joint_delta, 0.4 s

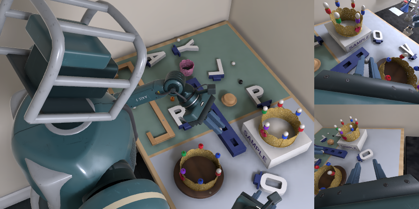R joints -5 53 -14 131 -143 48 16, 438 -219 142, 71 38 -59, 46 -89 -1, 36. L joints 8 12 -18 115 -142 73 -27, 461 55 107, 47 -61 -64, -80 -60 -1, 13. Torso joints 442. Base. Camera -2 -488 1145, 25 55 -80, 90 -43 -1

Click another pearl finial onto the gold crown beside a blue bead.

L469473403591472551512487
